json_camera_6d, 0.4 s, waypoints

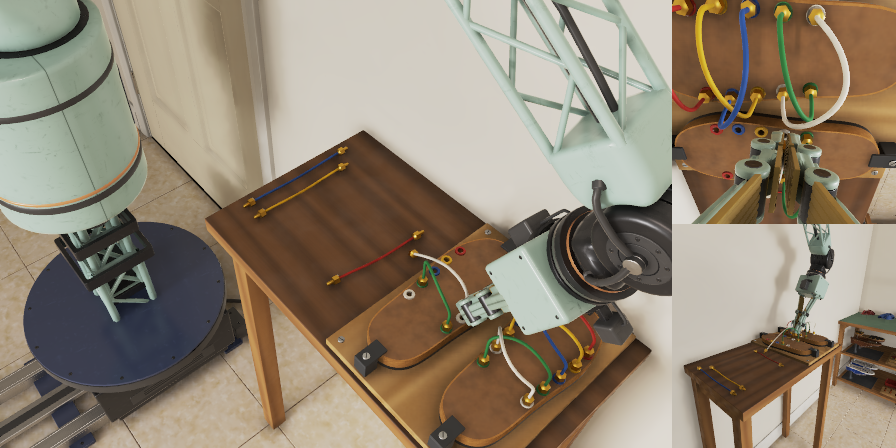R 180 107 801, -23 32 92, -85 40 -35, 3. Base. Camera 760, 0 -66 -75
{"arm": {"position": [0.180, 0.107, 0.801], "rotation": [0.480, 0.860, -0.174, -0.846, 0.401, -0.352], "gripper": 0.003}, "base": [0.000, 0.000, 0.000]}

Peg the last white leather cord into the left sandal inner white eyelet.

{"arm": {"position": [0.181, 0.109, 0.801], "rotation": [0.483, 0.856, -0.186, -0.846, 0.401, -0.352], "gripper": 0.004}, "base": [0.000, 0.000, 0.000]}
